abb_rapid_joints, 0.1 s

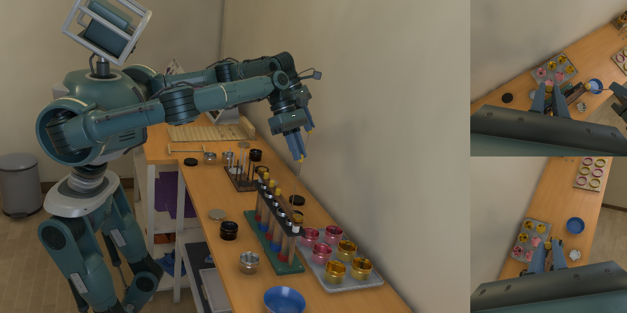R joints 113 1 -102 55 -99 91 -97, 634 -55 364, 47 -32 -82, -53 -85 2, 15. L joints 103 26 -79 71 79 -79 28, 647 119 390, 55 -16 -82, -30 -95 -1, 15. Torso joints 434. Base. Camera 637 -1145 830, -15 90 -41, 97 20 9
T_ROB_R: MoveAbsJ [113.0,1.0,-102.5,55.0,-99.2,90.9,-97.4], vmax, fine, tool0;
T_ROB_R: g_MoveTo 14.5;
T_ROB_L: MoveAbsJ [103.2,26.0,-79.0,71.4,78.8,-79.4,28.2], vmax, fine, tool0;
T_ROB_L: g_MoveTo 14.5;
Set_torso [433.9];
Set_base [0.0,0.0,0.0];

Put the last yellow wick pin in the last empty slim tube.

T_ROB_R: MoveAbsJ [112.6,0.5,-102.5,54.2,-99.3,90.5,-97.5], vmax, fine, tool0;
T_ROB_R: g_MoveTo 0.0;
T_ROB_L: g_MoveTo 0.5;
Set_base [-0.1,0.1,0.0];
